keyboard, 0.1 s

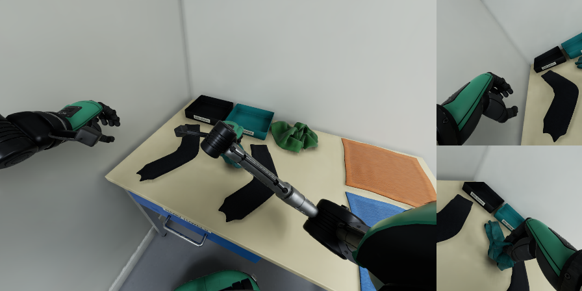R 33 388 396, 8 96 25, 25 -27 93, 0, tips 16 39 124, 21 53 126, 2 50 125, -13 47 122, -27 49 109. L -285 284 335, -1 90 43, -1 43 -90, 30, tips 15 -24 124, 21 -70 125, 4 -69 125, -12 -70 121, -28 -72 109. Base. Head -15 40. Camera 1331, 2 71 71, 100 -2 0

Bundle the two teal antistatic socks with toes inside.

R> a1 L> x1
